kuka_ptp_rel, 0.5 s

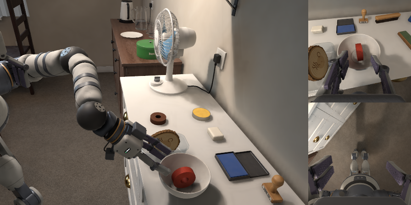R joints 163 6 86 69 -43 -108 69, 343 4 1091, 0 0 -100, 0 -100 0, 120. L joints 136 12 57 61 -109 -70 89, 688 210 912, 64 44 -63, 58 -82 1, 56. Torso joints 370. Camera 889 -194 1371, -44 73 -52, 84 54 5

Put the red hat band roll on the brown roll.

L: PTP_REL {A1 -4.13, A2 -1.72, A3 -0.90, A4 -7.94, A5 0.09, A6 3.61, A7 -3.03}
